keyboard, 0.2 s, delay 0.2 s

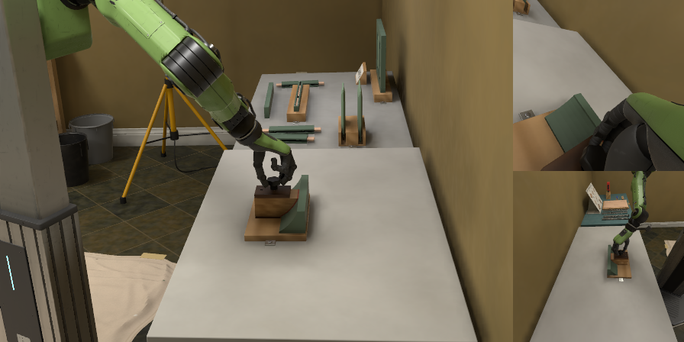R 7 667 1610, 1 100 1, 93 -1 37, 27, tips 14 25 124, 23 68 125, 6 67 125, -10 41 58. Base. Camera 771, -2 37 93, 100 5 0

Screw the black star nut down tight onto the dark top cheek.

> i1 e22 j1 x15 thumb 1 2 -1 ring 0 1 -1
